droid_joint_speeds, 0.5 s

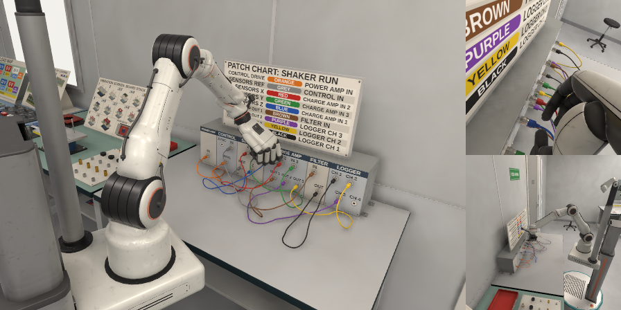R joints -33 30 93 -60 69 115, 664 245 131, 24 18 -95, 30 -95 -11, 7, tips 24 47 155, 25 87 157, 9 62 106, -14 57 94, -30 56 85. Torso joints 501. Base. Camera -153 -669 705, 53 74 -41, 82 -58 3

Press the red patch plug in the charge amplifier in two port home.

[0.01, 0.10, -0.09, 0.00, -0.02, 0.00, 0.96, 0.000, 0.004, 0.001, 0.001, -0.006, 0.001, 0.000, 0.000, 0.000, 0.000, 0.000, 0.000, 0.000, 0.000, 0.000, 0.000, 0.000, 0.000, 0.000]
